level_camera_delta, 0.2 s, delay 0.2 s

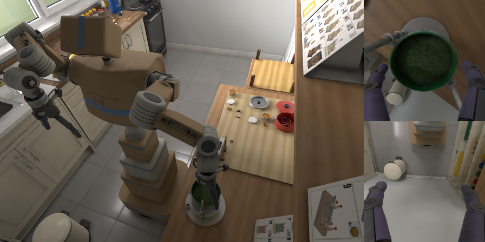R -493 565 493, 0 100 0, 95 0 -32, 126, tips 0 -74 146, 0 74 147. L 42 797 343, 0 100 0, 44 0 -90, 126, tips 0 73 146, 0 -73 147. Base. Camera 957, -5 74 67, 100 7 0

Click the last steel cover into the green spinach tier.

R499500501500500500500 L499414501500500500500t500500500i500500500
